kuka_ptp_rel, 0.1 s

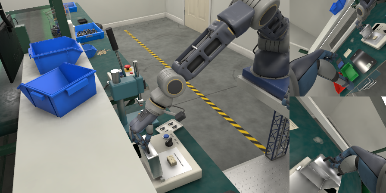R joints -32 53 -28 81 37 14 -11, 858 31 935, 4 0 -100, 100 0 4, 0, tips 14 32 104, 22 39 105, 3 39 102, -11 45 101. L joints 25 -5 -9 120 32 38 -55, 565 299 1169, 0 0 -100, -100 0 0, 81, tips 13 10 103, 18 -89 104, 3 -89 105, -11 -90 102. Torso joints 558. Camera 1021 608 1482, -26 -81 -53, -93 36 -9

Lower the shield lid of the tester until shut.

R: PTP_REL {A1 0.86, A2 -2.72, A3 3.34, A4 5.09, A5 -0.11, A6 -5.96, A7 -1.56}
